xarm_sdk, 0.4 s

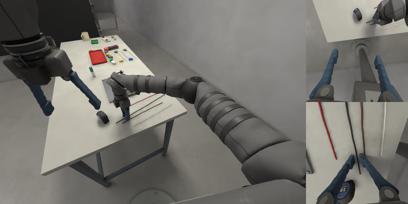R 552 74 863, 0 0 -100, -88 -48 0, 14. L 372 186 1166, 0 0 -100, 0 -100 0, 124. Camera 99 -14 1428, 69 -12 -72, -17 -99 0
right.set_servo_cartesian([551.9, 74.4, 863.5, -180.0, 0.2, -61.6])
right.set_gripper_position(97)
left.set_servo_cartesian([371.5, 185.5, 1165.5, 179.9, 0.0, 0.1])
left.set_gripper_position(850)

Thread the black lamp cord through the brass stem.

right.set_servo_cartesian([552.1, 74.5, 858.9, -179.9, 0.1, -61.6])
right.set_gripper_position(0)
left.set_servo_cartesian([372.0, 185.7, 1165.3, 179.9, 0.0, 0.1])
